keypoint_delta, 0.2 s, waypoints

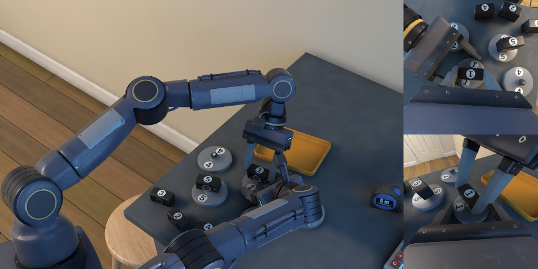R 14 1274 1095, -39 52 76, 89 0 46, 89. L 9 1239 1104, -28 86 -42, -83 0 56, 59. Camera 2162, -8 70 71, 99 11 0

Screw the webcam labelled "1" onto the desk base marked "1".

R500500500483501487507501506 L501501499488499512508501495
